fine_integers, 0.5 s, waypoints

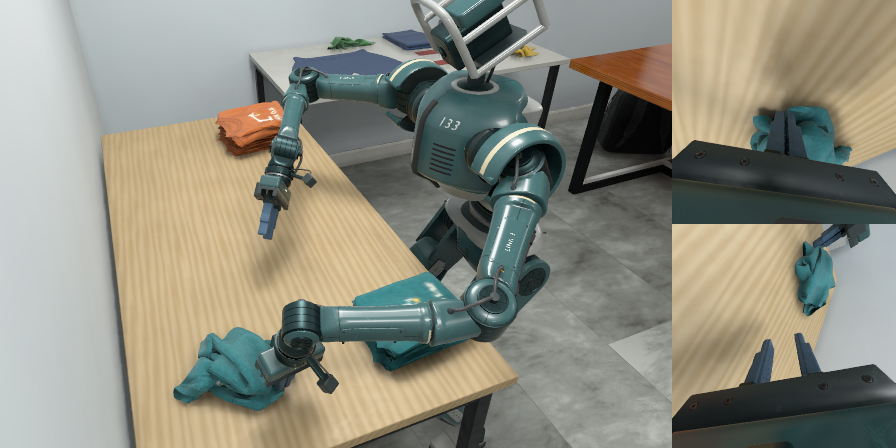R 510 -46 904, 44 62 -65, 36 53 76, 30. L 575 303 812, 12 -29 -95, 97 24 5, 2. Base. Camera 707 940 1619, -29 -77 -57, -94 35 0
50961,-4618,90360,7834,25172,11640,3034,57476,30312,81245,17700,22369,-2192,243,0,0,0

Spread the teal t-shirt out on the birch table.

50902,-4655,90411,7829,25164,11645,3034,57123,29377,90245,17716,22341,-2061,0,14,0,-1
